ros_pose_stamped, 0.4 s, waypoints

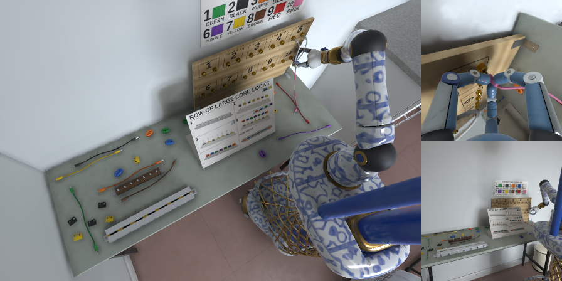R 660 -99 140, 60 45 -66, -78 14 -61, 8, tips 0 -12 132, 12 6 132, -10 5 132. Base. Camera -18 605 1016, 38 -16 -91, -29 -96 4
pose: {position: {x: 0.6603, y: -0.0992, z: 0.1403}, orientation: {x: -0.651, y: 0.637, z: -0.060, w: 0.408}}
gripper: {position: 0.0082}
thumb: {thumb_x: 0.0000, thumb_y: -0.0117, thumb_z: 0.1319}
index: {index_x: 0.0116, index_y: 0.0055, index_z: 0.1320}
middle: {middle_x: -0.0103, middle_y: 0.0055, middle_z: 0.1321}
base: {forward: 0.0000, left: 0.0000, turn_left: 0.000}

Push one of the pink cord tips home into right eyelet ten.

pose: {position: {x: 0.6710, y: -0.0970, z: 0.1399}, orientation: {x: -0.653, y: 0.636, z: -0.059, w: 0.406}}
gripper: {position: 0.0000}
thumb: {thumb_x: 0.0000, thumb_y: -0.0110, thumb_z: 0.1315}
index: {index_x: 0.0011, index_y: 0.0029, index_z: 0.1243}
middle: {middle_x: 0.0007, middle_y: 0.0035, middle_z: 0.1245}
base: {forward: 0.0001, left: -0.0006, turn_left: 0.000}
